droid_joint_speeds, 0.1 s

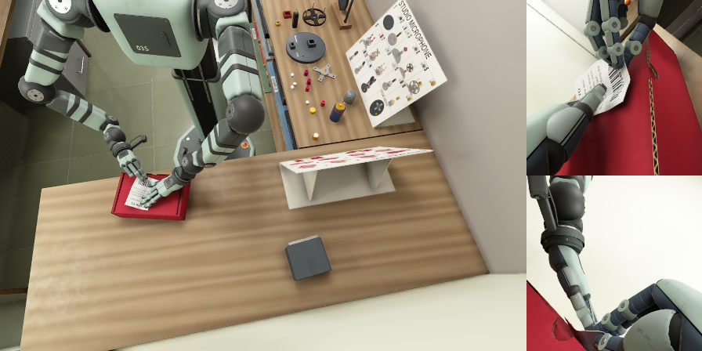R joints 46 41 54 95 -72 -5 -126, 428 -69 892, 64 58 -50, 37 34 87, 0, tips 12 35 104, 19 42 105, 5 44 104, -8 37 47. L joints 91 20 33 100 -15 21 -82, 460 11 843, 11 -17 -98, -56 80 -20, 25, tips 47 -87 63, 21 -120 82, 4 -130 84, -15 -122 81. Torso joints 819. Base. Camera 709 370 1754, -36 -3 -93, -11 99 2

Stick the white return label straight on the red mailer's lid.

[0.00, 0.00, 0.00, 0.00, 0.00, 0.00, 0.00, 1.00, 0.000, 0.000, 0.000, 0.000, 0.000, 0.000, 0.000, 0.000, 0.000, 0.000, 0.000, 0.000, 0.03, 0.02, -0.01, 0.04, 0.00, 0.00, 0.00, 0.70, 0.000, 0.000, 0.000, 0.000, 0.000, 0.000, 0.000, 0.000, 0.000, 0.000, 0.000, 0.000, 0.000, 0.000, 0.000, 0.00]
